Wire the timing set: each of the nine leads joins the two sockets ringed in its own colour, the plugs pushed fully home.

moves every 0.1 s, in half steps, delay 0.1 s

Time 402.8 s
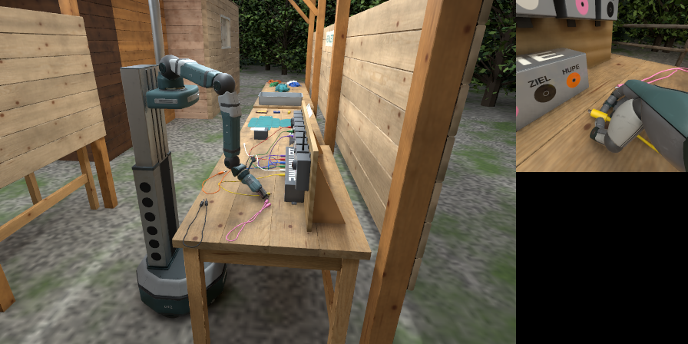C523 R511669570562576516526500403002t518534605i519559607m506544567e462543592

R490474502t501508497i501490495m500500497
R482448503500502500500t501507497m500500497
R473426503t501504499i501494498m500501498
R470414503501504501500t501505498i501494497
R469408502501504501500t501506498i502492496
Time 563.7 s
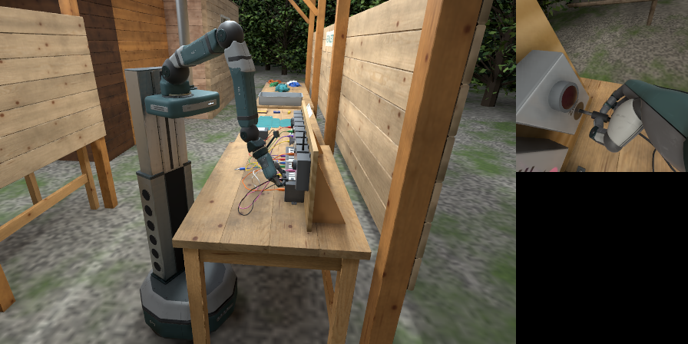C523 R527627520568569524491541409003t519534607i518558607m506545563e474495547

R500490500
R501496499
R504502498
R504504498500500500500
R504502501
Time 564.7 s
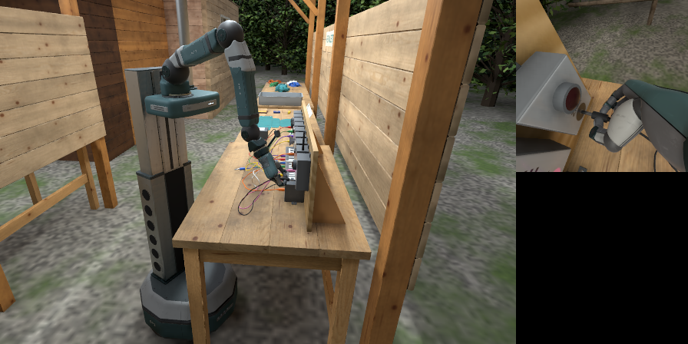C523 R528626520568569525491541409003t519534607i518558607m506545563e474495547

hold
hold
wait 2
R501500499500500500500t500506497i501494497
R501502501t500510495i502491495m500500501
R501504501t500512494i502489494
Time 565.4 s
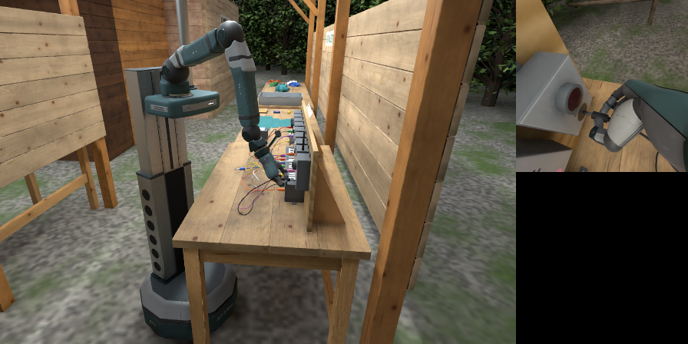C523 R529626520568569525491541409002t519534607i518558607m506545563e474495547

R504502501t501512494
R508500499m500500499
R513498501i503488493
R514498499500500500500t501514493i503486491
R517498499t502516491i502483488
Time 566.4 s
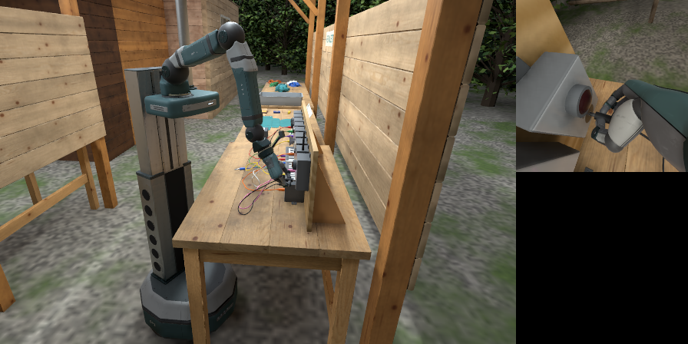C523 R532627520568568526491543410001t517535606i518559608m506545562e476496548

R524498500
R525496498500498500500t505524484
R525498496
R521498497
R515498498
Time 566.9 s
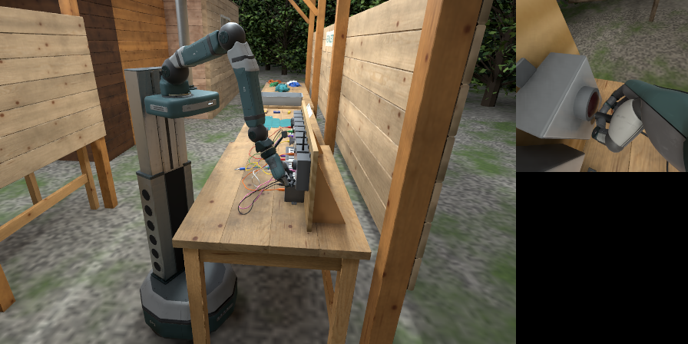C523 R535627520568568527491543410001t516536606i518559608m506545562e476497549

R515498498
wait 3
R510498498499500499500
R506498500
R503500500
R500500500500500500500t503518489i504481487
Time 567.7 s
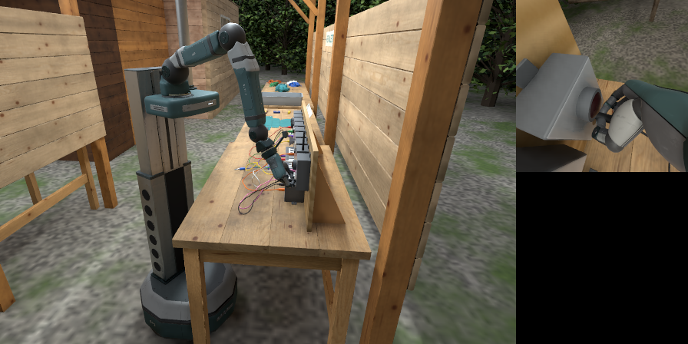C523 R535626520568568526491543410001t516536606i518559609m506545562e476497549

R499500501t501507497i501493497
Rt500499500i500501500
Rt500497500i500503500
Rt500495500i500505500
Rt500496500
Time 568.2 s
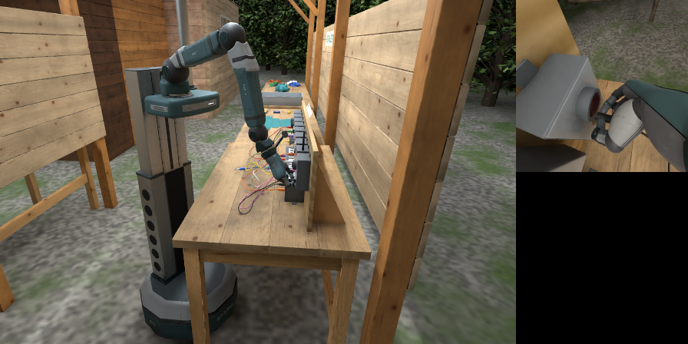C523 R535627520568568526491543410007t516532606i518563609m506545562e476497549

Rt500498500i499503500m500500501
Rt501499500m500499505
Ri500500499m500498507
Rm500498508
Rm500500506
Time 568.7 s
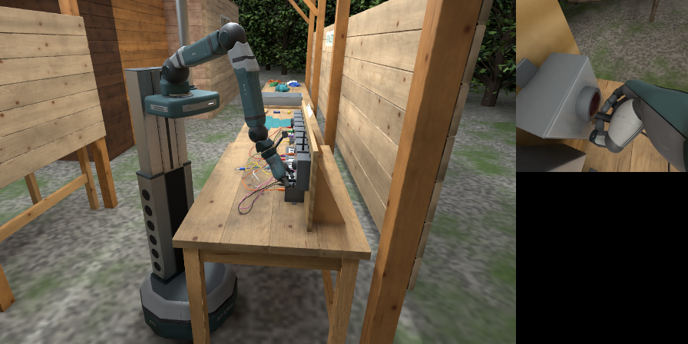C523 R535626520568568526491543410008t517531606i518564608m507543570e476497549

Rt500499501m500501505
R500502500m500501504
R499502501
R487504502m499501503
R475506504497500500500m499501503
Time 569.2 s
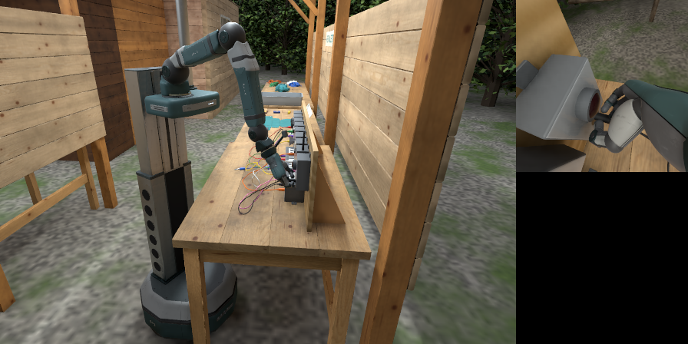C523 R533626520568568526491543410009t517530607i518564608m506544573e476496549

R466506505
R469504505496500499500m500500502
R479502503
Rm500499500
Rm500500499
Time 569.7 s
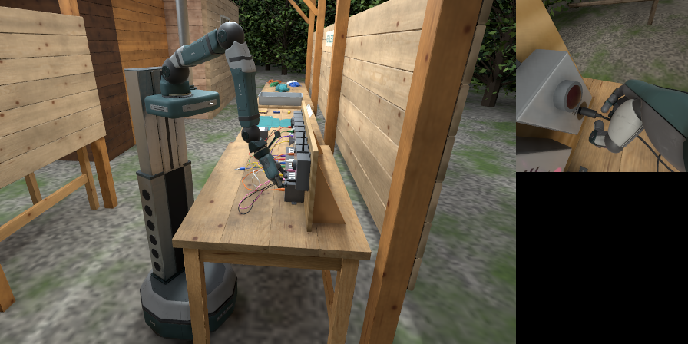C523 R528627520568569525492541409009t517530607i518564608m506544575e475496547

Rt500505500i500495500
hold
Ri500495500
Ri501495500
Ri501495500
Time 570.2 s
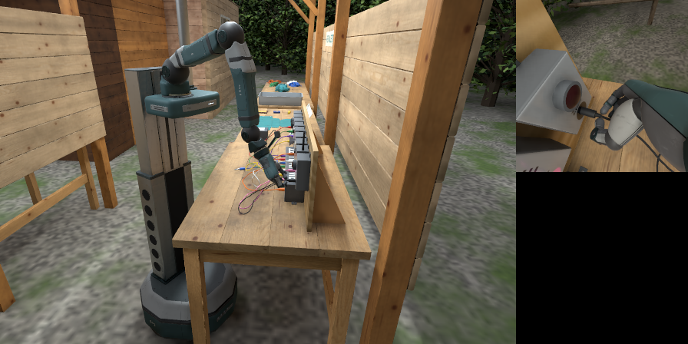C523 R528627520568569525492541409001t517535607i519558608m506544574e475496547

Rt501502500i501495500
Rt500503500i500495500
Ri499500499
Rt500503499i500501499
Rt501503497i501494497
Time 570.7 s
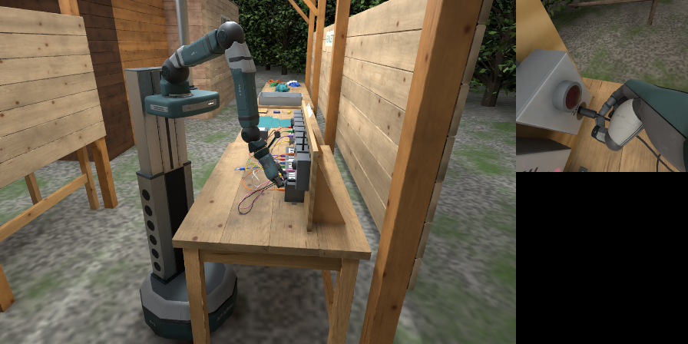C523 R528627520568569525491541409000t517537607i519556608m506544574e475496547

Rt502512491i503485491m500500497
Rt503520485i505478484
R500498500t503522484i505477482m500500497
R506498500t503520487i505480485m500500497
R510498498t502516490i504482488m500500497
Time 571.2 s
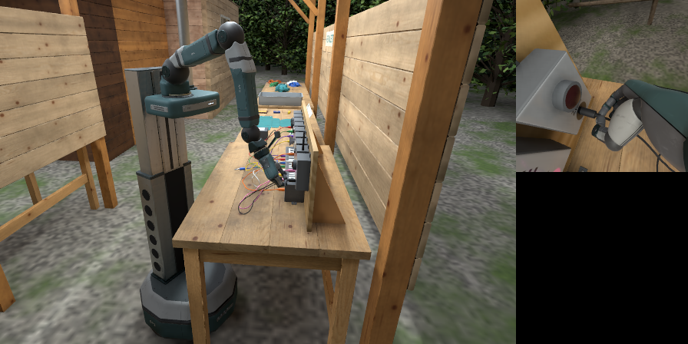C523 R528627520568569525491541409000t518538606i519553608m506544570e475496547

R518496497500500500500t502517489m500500497
R525494496t503519487i505480485m500500497
R528494493500500500500t503521486i505478483m500500497
R528492493t505522484i506476480m500500497
R527492494499498499500i506476481m500500497
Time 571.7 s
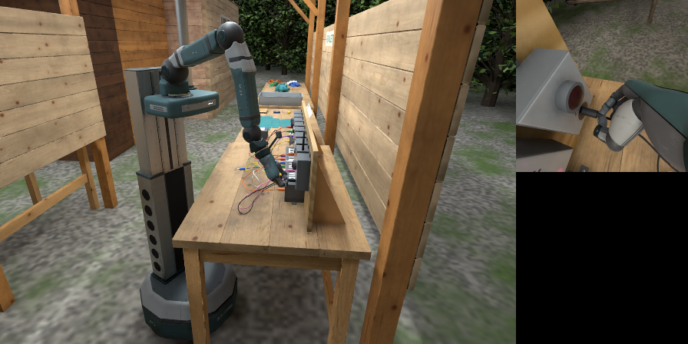C523 R529627521568569526491543410000t515540604i519554608m506544565e475496548

Rt506522485
Rm500501498
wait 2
R518494495t505518488i505478484
R511496497499500499500t504515491i504481487
R504498498499500499500t504514492i504483488
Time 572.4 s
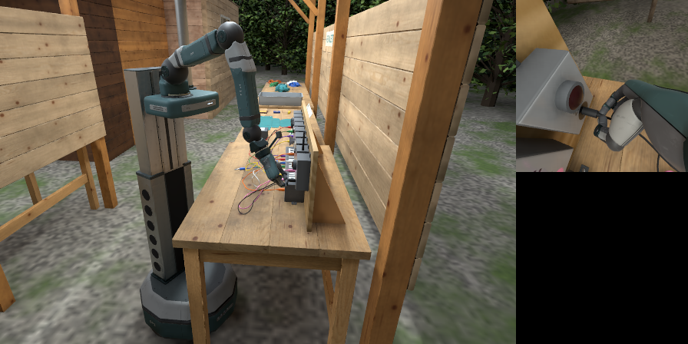C523 R529627521568569526491543410000t516540604i519554608m506545563e475496548

R497498500t504513493i504484490
Rt503508496i502490493m500500503
Rt502498501i500502498m500499507
Rt502491502i499510499m500498508
Rt501489503i499510500m500499508
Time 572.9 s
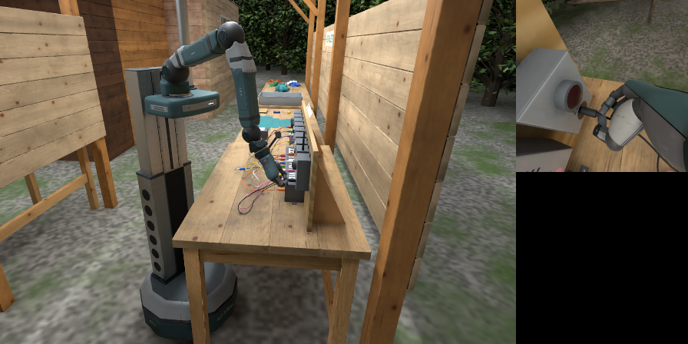C523 R529627521568569525491542410000t518537605i519558607m506543569e475496548

R500502500500500500500t500491502i498509500
R499502499t500496500i499503500
Rt500499499m500501502
hold
hold
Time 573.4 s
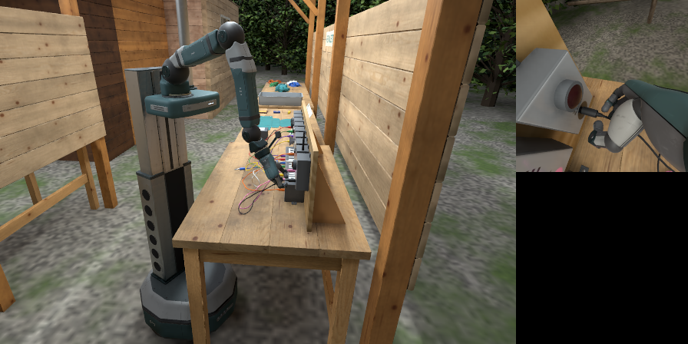C523 R529627521568569525491542410011t518529606i518565607m506544574e475496548

hold
R480492498500502500500
R457482497500506500500t500499500i500501500
R439474499500508500500
R433472510499504501500t500498500i500502500
R432470541495486514500i500501500
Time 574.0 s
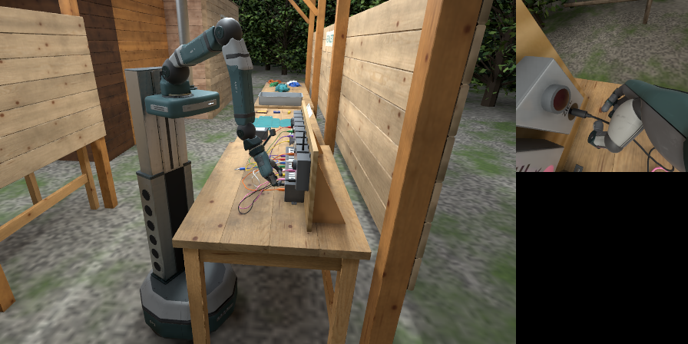C523 R518623521569569522487542410012t518528606i518567607m506544575e470490546

R435470573492464527500
R442470598489444536500m500500499
R448472609490432539500
R454472615491424540500
R457476617492418539500
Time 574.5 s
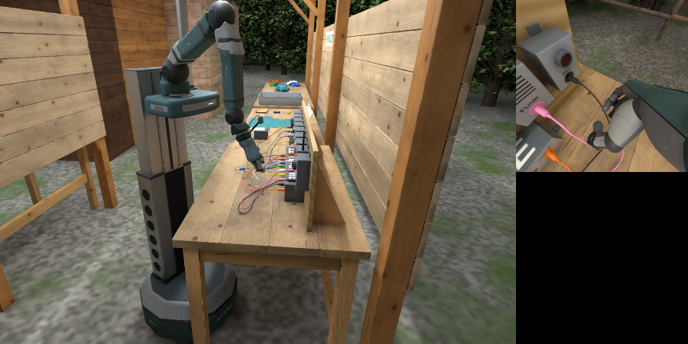C523 R502617542537585537515534407014t518527606i518567607m506544574e466475557

R466480622491416535500
R475486625492414530500
R481492624492412525500
R483498621491410522500
R483502619491410519500
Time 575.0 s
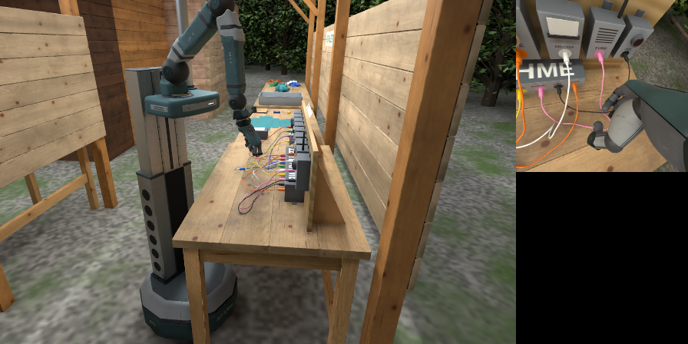C523 R491613573478592534571538441014t518527606i518567607m506544574e466467574

R481506617490410515500
R483510616491410510500
R481516614491410508500
R480522613490410502500
R479526615490410499500
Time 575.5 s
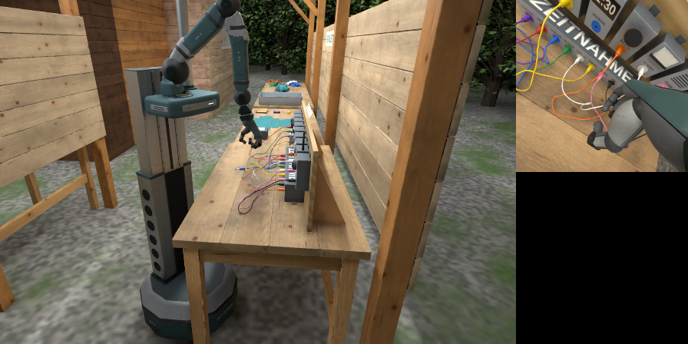C523 R485616599457590497590543505014t518527606i518567607m506544574e471469595

R479530617491408498500
R480534619491408495500
R483538619493410493500
R486540621494410492500
R489542624494410489500
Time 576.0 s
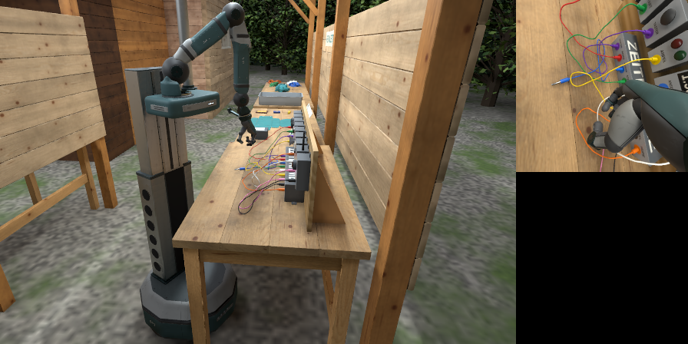C523 R482625625478590462562543566014t518527606i518567607m506544574e472477621

R489546624495412488500
R489556608497420482500
R491564586504430474500
R493566550509450468500
R497562519516470466500
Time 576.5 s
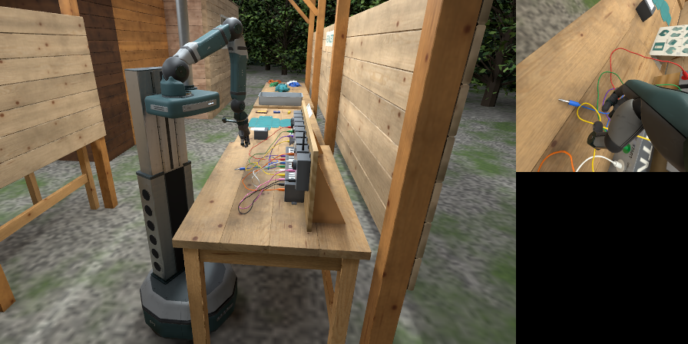C523 R482639648522589460518537591014t518527606i518567607m506544574e470492642

R501560499519484466500
R504560493521490465500
R504554493523494465500
R505546494525498463500
R507542495526500464500
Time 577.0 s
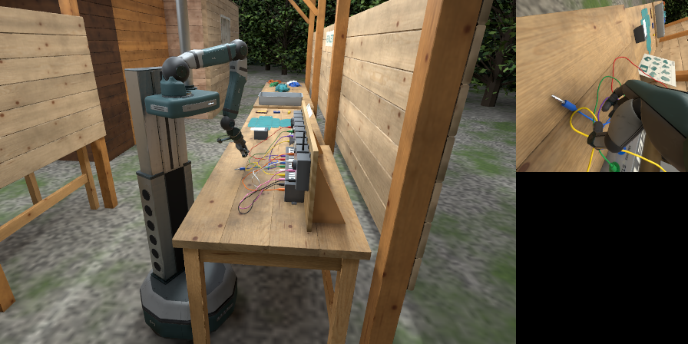C523 R485652647551583479518514597014t518527606i518567607m506544574e476518646

R505538494524500467500
R503524497516500479500
hold
hold
hold
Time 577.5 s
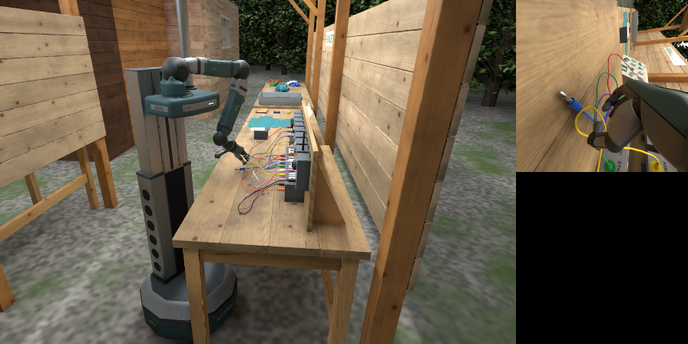C523 R486657647563577488519500598014t518527606i518567607m506544574e477533646

R527494497501506501500t500501500
R555488495500514503500
R580482494502520507500
R576484493502520510500
R517496496503510508500
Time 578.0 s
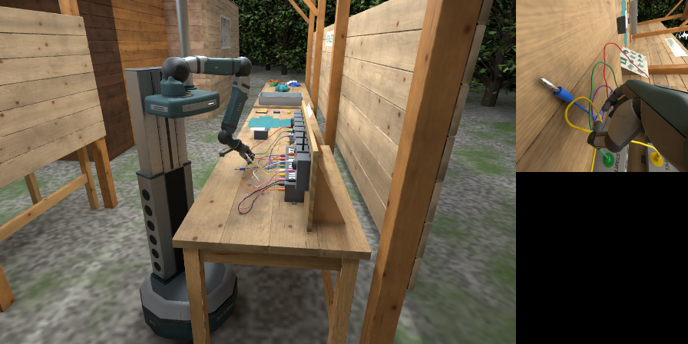C523 R498655646559579482529500596013t518528606i518567607m506544574e482525639

R446510500502496507500
R419516503500490506500t500499500
R435514504500490503500
R463510502
R486504501
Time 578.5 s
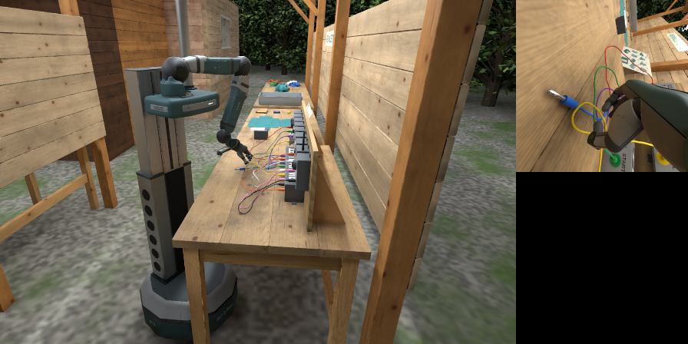C523 R486657646556582485526500597014t518527606i518567607m506544574e478529645

hold
R500500500500500500500
R497502500
R487516502500498500500
R478532504500494500500
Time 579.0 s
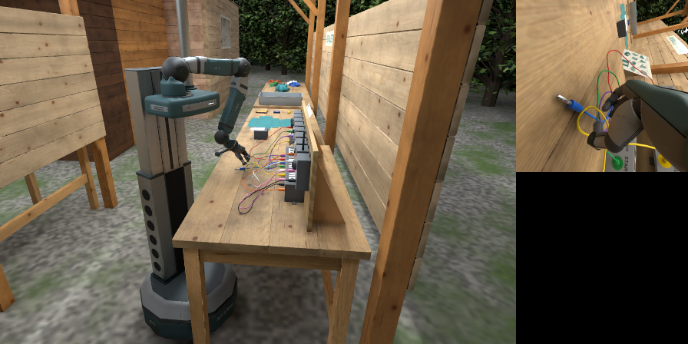C523 R485660646556582486525500597014t518527606i518567607m506544574e478531645

R473540506500494500500
R478540504500494500500
R487534502
R493528502
R497516500
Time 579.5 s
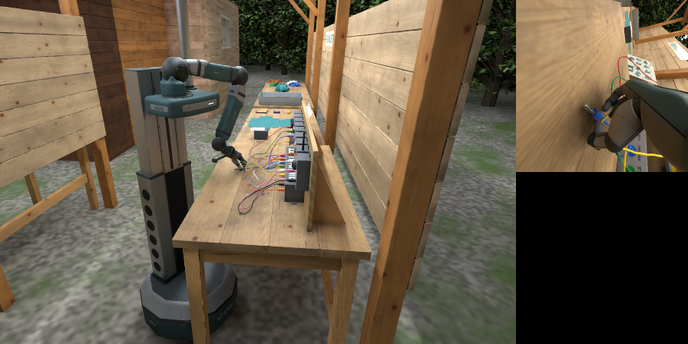C523 R481668647556582488521500598014t517527606i517567607m506544574e475541647

hold
Rt500505501i500496501
R500502500
Ri501495500
Rt501502500i501495500
